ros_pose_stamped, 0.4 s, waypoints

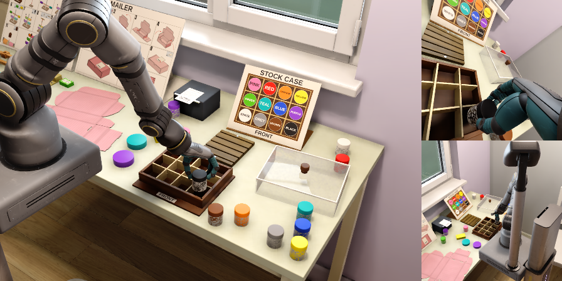R 353 -258 86, 0 0 -100, 76 -65 0, 33, tips 13 16 104, 17 61 105, 3 61 105. Base. Camera -404 -874 894, 64 50 -58, 62 -78 2
pose: {position: {x: 0.3530, y: -0.2583, z: 0.0864}, orientation: {x: 0.908, y: 0.418, z: 0.001, w: 0.001}}
gripper: {position: 0.0326}
thumb: {thumb_x: 0.0131, thumb_y: 0.0159, thumb_z: 0.1043}
index: {index_x: 0.0175, index_y: 0.0610, index_z: 0.1053}
middle: {middle_x: 0.0033, middle_y: 0.0611, middle_z: 0.1054}
base: {forward: 0.0000, left: 0.0000, turn_left: 0.000}

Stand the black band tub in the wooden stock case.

pose: {position: {x: 0.3523, y: -0.2599, z: 0.0852}, orientation: {x: 0.909, y: 0.417, z: 0.001, w: 0.000}}
gripper: {position: 0.0182}
thumb: {thumb_x: 0.0140, thumb_y: 0.0287, thumb_z: 0.1021}
index: {index_x: 0.0174, index_y: 0.0523, index_z: 0.1037}
middle: {middle_x: 0.0036, middle_y: 0.0560, middle_z: 0.1042}
base: {forward: 0.0001, left: 0.0000, turn_left: -0.001}
